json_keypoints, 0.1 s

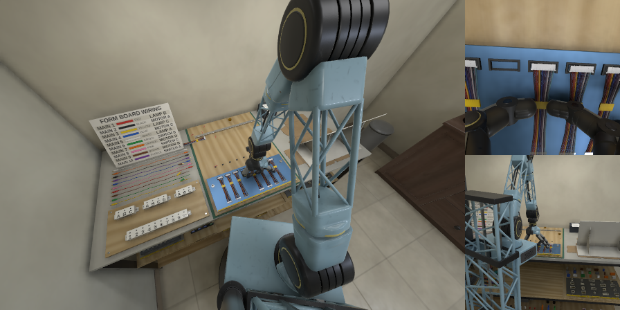R 475 138 25, 1 -3 -100, 49 -87 3, 12, tips 0 -20 158, 30 115 164, 0 15 160, -30 116 164. Base. Head 7 54. Camera 13 212 827, 59 7 -81, 12 -99 0
{"arm": {"points": [473.6, 141.8, 144.6, 466.7, 152.1, 24.1, 482.3, 124.0, 25.1], "thumb": [0.0, -20.2, 157.8], "index": [30.3, 115.4, 164.0], "middle": [0.0, 15.2, 160.4], "ring": [-30.3, 116.1, 164.2]}, "base": [0.0, 0.0, 0.000], "head": [0.118, 0.938]}

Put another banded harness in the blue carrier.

{"arm": {"points": [473.8, 141.8, 144.4, 466.6, 152.6, 23.9, 482.8, 123.7, 25.0], "thumb": [0.0, -21.2, 157.8], "index": [30.3, 116.2, 163.8], "middle": [0.0, 16.2, 160.4], "ring": [-30.3, 116.6, 163.6]}, "base": [0.1, 0.0, 0.000]}
